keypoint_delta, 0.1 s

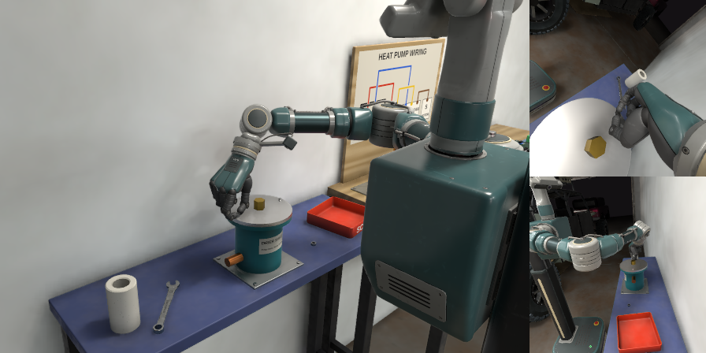R -55 480 934, 0 100 0, -51 0 -86, 2, tips 19 34 106, 19 58 108, 6 45 63, -10 42 56, -22 41 51. Camera 1407, 1 38 93, 100 -2 0

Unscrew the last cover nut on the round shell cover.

R499502500489499496512499498t500508496i502491495m500500500r500499501l500500500
